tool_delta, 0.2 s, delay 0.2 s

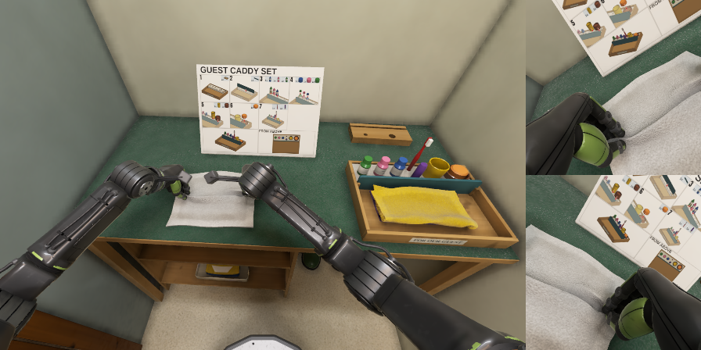R -48 567 438, -12 99 5, 1 -5 100, 0, tips 14 40 121, 23 45 124, 4 45 123, -12 47 122, -27 49 109. L -237 568 438, 11 99 4, -1 4 -100, 1, tips 16 -31 124, 23 -47 124, 4 -47 126, -13 -47 122, -28 -49 110. Base. Head 0 48. Camera 601, 0 75 67, 100 0 0

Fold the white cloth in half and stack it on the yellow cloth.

R501500492499502500500t503510496i497494497m500499499r500502500l500502500 L502500491500502500499t501479493i497510496m501506497r500499500l500499500 B500500500
